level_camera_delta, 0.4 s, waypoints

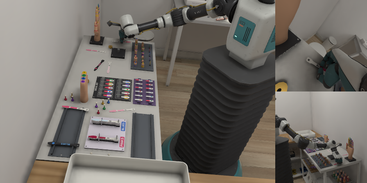R -16 854 1574, 0 100 0, -9 0 100, 0, tips 17 36 106, 19 56 108, 7 44 67, -10 41 61, -21 41 55. Base. Camera 854, 7 63 78, 99 -11 0

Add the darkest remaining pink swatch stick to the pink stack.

R484448456500463500500t500503499i501498498m500500500r500500500l500500500 B500500500
